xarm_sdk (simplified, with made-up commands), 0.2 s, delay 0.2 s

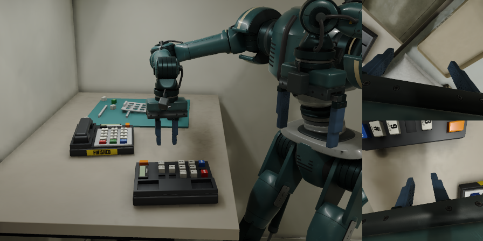R 427 -158 69, 0 0 -100, 93 -37 0, 34. L 397 309 238, 0 0 -100, 0 100 0, 110. Base. Camera 980 802 497, -50 -80 -32, -85 53 1
right.set_servo_cartesian([427.1, -158.1, 68.8, 179.9, -0.3, 68.4])
right.set_gripper_position(260)
left.set_servo_cartesian([397.5, 309.3, 237.7, -180.0, 0.0, -180.0])
left.set_gripper_position(850)
base.move(0.0, 0.0, 0.0)

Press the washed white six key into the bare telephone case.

right.set_servo_cartesian([412.0, -278.9, 69.0, 180.2, -0.3, 79.6])
left.set_servo_cartesian([397.4, 309.3, 237.6, -180.0, 0.0, -180.0])
base.move(0.0, 0.1, 0.0)
